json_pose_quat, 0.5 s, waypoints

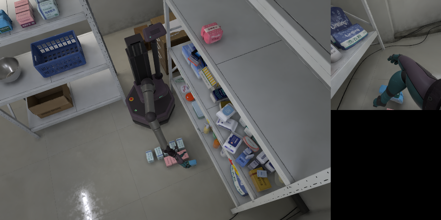R 777 99 255, 11 81 -58, 99 -14 0, 96, tips 15 -23 117, 21 116 118, 4 117 119, -12 117 115, -28 113 96. Camera 1296 -212 2365, -46 13 -88, 38 92 -6
{"arm": {"position": [0.777, 0.099, 0.255], "rotation": [0.302, -0.670, -0.583, -0.348], "gripper": 0.096, "thumb": [0.015, -0.023, 0.117], "index": [0.021, 0.116, 0.118], "middle": [0.004, 0.117, 0.119], "ring": [-0.012, 0.117, 0.115], "little": [-0.028, 0.113, 0.096]}}

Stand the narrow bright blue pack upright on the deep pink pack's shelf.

{"arm": {"position": [0.777, 0.099, 0.181], "thumb": [0.016, -0.023, 0.117], "little": [-0.029, 0.114, 0.095]}}
